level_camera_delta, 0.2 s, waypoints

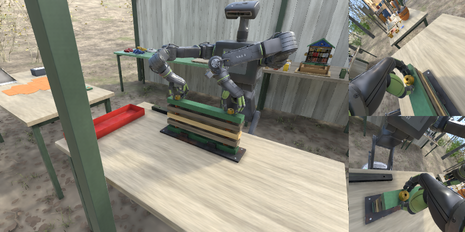R 19 384 998, 2 100 1, 97 -3 24, 36, tips 15 21 124, 24 72 125, 6 72 125, -10 41 66, -21 39 59. L 262 385 822, 0 100 0, -81 0 59, 36, tips 15 -21 124, 23 -73 125, 7 -72 125, -10 -40 66, -21 -40 59. Base. Camera 1399, 0 45 89, 100 0 0

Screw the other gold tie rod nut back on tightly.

R500500501500487502487t500509500i500495500m500495500r500500500l500500500 L501499501500487500490t500496500i500508500m500505500r500500500l500500499
